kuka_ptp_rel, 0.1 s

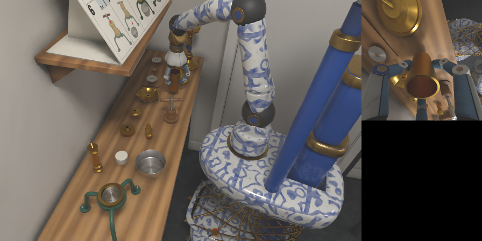R joints 4 14 -20 111 6 54 -164, 444 -147 85, 4 -1 -100, -74 67 -4, 45, tips 0 -30 145, 27 16 145, -26 15 145. Torso joints 408. Base. Camera 55 755 773, 26 -68 -69, -92 -40 5

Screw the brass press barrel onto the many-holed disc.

PTP_REL {A1 -0.92, A2 -3.40, A3 1.00, A4 0.98, A5 -0.58, A6 -0.08, A7 -0.95}
GRIP(29.7)
